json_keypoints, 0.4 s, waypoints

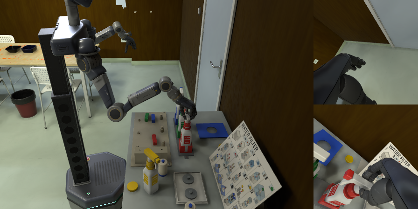R 555 -434 231, 3 -12 -99, 96 -29 6, 10, tips 14 35 124, 24 59 125, 6 62 125, -10 42 57, -22 41 52. L 410 501 312, 0 0 -100, -79 -62 0, 96, tips 15 12 123, 21 -106 124, 4 -106 125, -13 -107 122, -28 -104 102. Base. Camera 104 -1419 986, 23 82 -53, 96 -27 0
{"right": {"points": [551.7, -420.0, 350.4, 540.4, -430.2, 230.5, 568.9, -438.7, 232.2], "thumb": [14.4, 35.4, 123.9], "index": [23.8, 58.7, 124.9], "middle": [5.5, 61.7, 125.1], "ring": [-10.2, 42.2, 57.2], "little": [-22.0, 41.3, 51.7]}, "left": {"points": [410.4, 500.8, 432.4, 364.8, 464.9, 312.5, 456.0, 536.5, 312.3], "thumb": [15.1, 12.1, 123.1], "index": [21.1, -105.7, 124.2], "middle": [4.0, -106.2, 125.3], "ring": [-12.5, -106.9, 121.5], "little": [-28.1, -104.4, 102.2]}, "base": [0.0, 0.0, 0.000]}

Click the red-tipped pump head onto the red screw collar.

{"right": {"points": [555.4, -422.7, 352.8, 532.2, -428.3, 232.7, 579.6, -442.5, 234.4], "thumb": [15.1, 24.5, 124.5], "index": [23.7, 68.9, 125.7], "middle": [6.6, 67.2, 125.6], "ring": [-10.2, 40.4, 65.6], "little": [-21.0, 39.7, 58.4]}, "left": {"points": [412.7, 499.3, 432.9, 367.0, 463.6, 313.0, 458.2, 535.2, 312.9]}, "base": [0.0, -0.1, 0.000]}
